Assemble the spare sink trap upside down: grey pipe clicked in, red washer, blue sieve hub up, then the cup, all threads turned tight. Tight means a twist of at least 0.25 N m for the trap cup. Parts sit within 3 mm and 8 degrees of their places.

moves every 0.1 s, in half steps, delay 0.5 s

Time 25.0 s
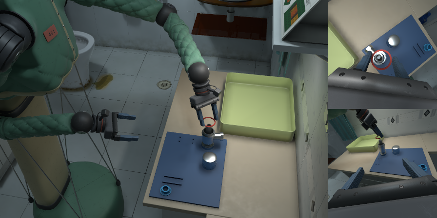C544 R467775506594531514515500401110e292778516 L542781517522589461414500450058e495732659

hold
L496498495
L496498493
hold
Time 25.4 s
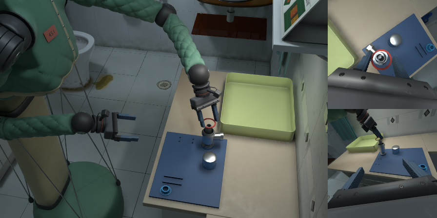C544 R467775506594531514515500401110e292778516 L542782518523589461414500449058e494733660

hold
L497496500
L497498500
L499514498
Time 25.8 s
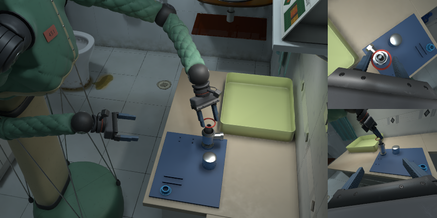C544 R467775506594531514515500401110e292778516 L542782518523589461414500449058e494733659

L502534499
L502542499
L500536500
L497522497
